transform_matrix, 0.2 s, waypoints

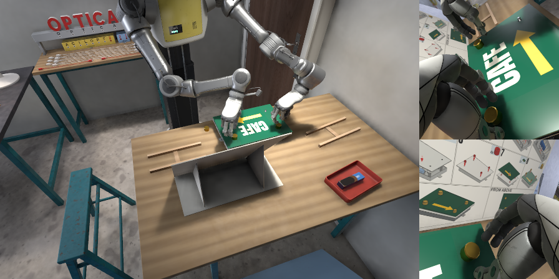R 646 -19 101, 0 0 -100, 52 -85 -1, 38, tips 14 24 134, 25 78 135, 7 78 135, -11 43 71. L 693 220 104, 0 1 -100, 5 100 1, 37, tips 14 -24 134, 26 -77 136, 7 -78 135, -11 -43 71. Base. Camera 1281 -440 819, -63 30 -71, 47 88 -4
right matrix: 0.852 0.523 -0.003 0.646 0.523 -0.852 0.005 -0.019 0.000 -0.005 -1.000 0.101; gripper: 0.038; thumb: 0.014 0.024 0.134; index: 0.025 0.078 0.135; middle: 0.007 0.078 0.135; ring: -0.011 0.043 0.071
left matrix: -0.999 0.048 0.001 0.693 0.048 0.999 0.008 0.220 -0.001 0.008 -1.000 0.104; gripper: 0.037; thumb: 0.014 -0.024 0.134; index: 0.026 -0.077 0.136; middle: 0.007 -0.078 0.135; ring: -0.011 -0.043 0.071
base: 0.000 0.000 0.000

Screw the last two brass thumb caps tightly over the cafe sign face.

right matrix: 0.848 0.530 -0.002 0.628 0.530 -0.848 0.003 -0.032 0.000 -0.003 -1.000 0.101; thumb: 0.014 0.023 0.134; ring: -0.011 0.044 0.071
left matrix: -0.994 -0.109 0.002 0.682 -0.109 0.994 -0.001 0.232 -0.002 -0.002 -1.000 0.104; middle: 0.006 -0.077 0.135
base: 0.001 0.000 0.000
